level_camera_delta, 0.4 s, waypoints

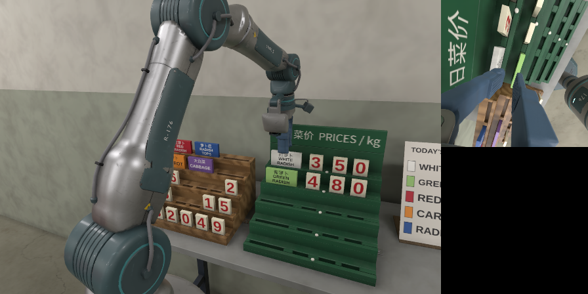R 179 328 833, 4 100 5, -44 6 -90, 20. Base. Camera 593, -2 35 94, 100 6 0

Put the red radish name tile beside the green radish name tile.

R369491578500500501500 B500500500
